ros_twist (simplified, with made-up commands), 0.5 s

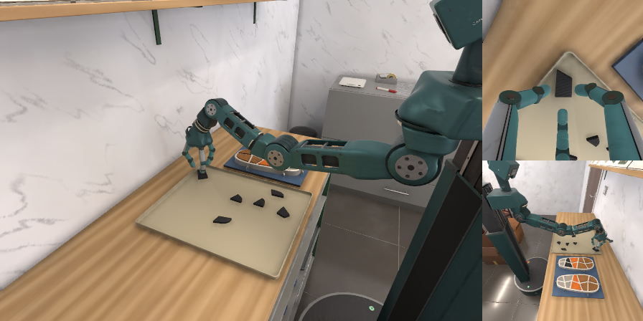R 660 -290 54, 1 0 -100, -99 14 -1, 47, tips 0 -31 153, 27 16 153, -27 16 152. Base. Camera 416 602 622, 9 -85 -51, -99 -11 1

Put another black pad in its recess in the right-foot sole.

twist: {linear: {x: -0.003, y: 0.001, z: -0.049}, angular: {x: 0.01, y: 0.02, z: 0.00}}
gripper: {position: 0.047}
thumb: {thumb_x: 0.000, thumb_y: 0.000, thumb_z: 0.000}
index: {index_x: 0.000, index_y: 0.000, index_z: 0.000}
middle: {middle_x: 0.000, middle_y: 0.000, middle_z: 0.000}
cmd_vel: {linear: {x: 0.000, y: 0.000}, angular: {z: 0.000}}
